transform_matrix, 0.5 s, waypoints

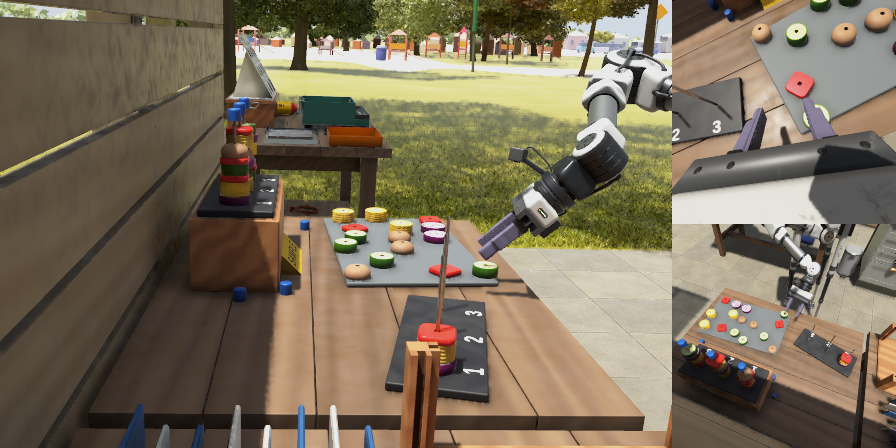R 733 -170 76, 61 -36 -71, -51 -86 0, 53. Base. Camera 1359 780 403, -34 -90 -26, -94 34 3
matrix: 0.609 -0.510 0.608 0.733 -0.359 -0.860 -0.361 -0.170 0.707 0.001 -0.707 0.076; gripper: 0.053
base: 0.000 0.000 0.000

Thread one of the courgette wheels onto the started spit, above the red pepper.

matrix: 0.610 -0.511 0.606 0.707 -0.360 -0.860 -0.363 -0.206 0.706 0.003 -0.708 0.054
